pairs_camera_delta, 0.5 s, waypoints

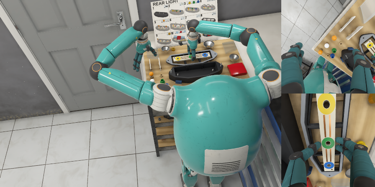R 321 -236 1616, 12 60 79, -8 -79 61, 37, tips 0 -27 145, 12 27 146, -12 27 146. L 29 -182 1451, 12 62 78, 73 -59 35, 126, tips 0 76 146, 12 -74 147, -12 -74 147. Base. Camera 2099, -12 -60 -79

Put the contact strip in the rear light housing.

R: position x=-1 y=-2 z=-2 rotation rx=-0.2 ry=-0.2 rz=+0.0 grip=+2 thumb thumb_x=+0 thumb_y=-2 thumb_z=+0 index index_x=+0 index_y=+1 index_z=+0 middle middle_x=+0 middle_y=+1 middle_z=+0 | L: thumb thumb_x=+0 thumb_y=+0 thumb_z=+0 index index_x=+0 index_y=+1 index_z=+0 middle middle_x=+0 middle_y=+0 middle_z=+0 | base forward=+0 left=+0 turn_left=+0.0
